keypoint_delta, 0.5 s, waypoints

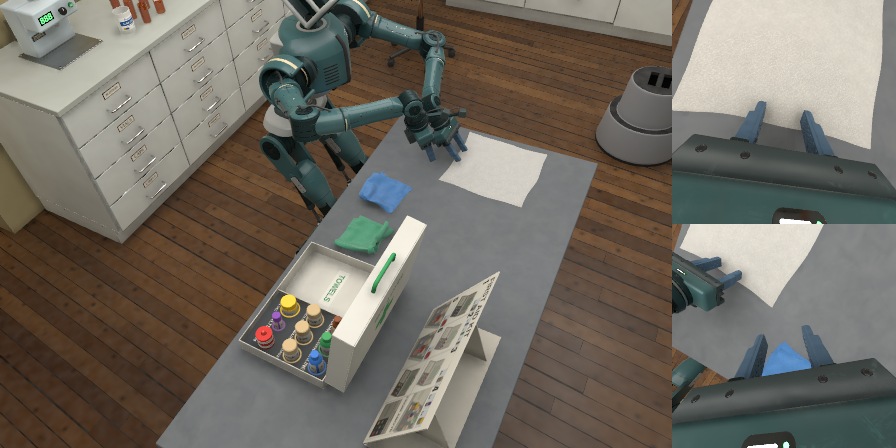R 199 1171 1345, 30 95 9, 25 1 -97, 49. L 333 1326 1504, 52 80 -30, -50 0 -87, 49. Base. Camera 1343, -6 74 67, 100 8 0

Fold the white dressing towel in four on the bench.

R500500500 L475500513494506504493506504 B500500500
